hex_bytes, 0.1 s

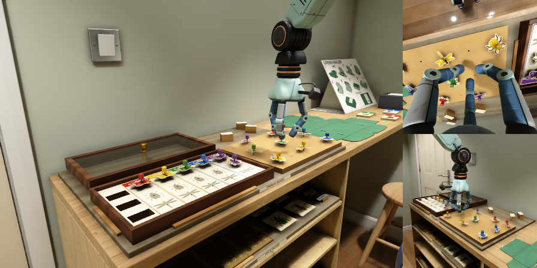R 224 203 733, -2 100 -1, -100 -2 4, 25, tips 0 -21 146, 18 10 146, -18 11 146. Base. Camera 291, -1 27 96, 100 3 0

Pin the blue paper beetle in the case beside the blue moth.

7746FD80180C809717D24800800800800800800800800800800800800
